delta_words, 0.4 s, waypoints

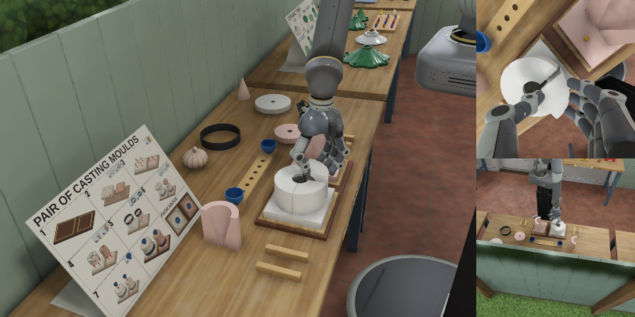R 170 657 966, -3 100 -1, 93 4 38, 43, tips 0 -32 175, 30 28 177, 0 34 178, -30 29 177. Base. Camera 1619, -4 54 84, 100 7 0

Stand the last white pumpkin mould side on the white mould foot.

R left 6 down 6 near 1 tipaway 1 ccw 1 close 15t500512497i500496499m500489498r500496499
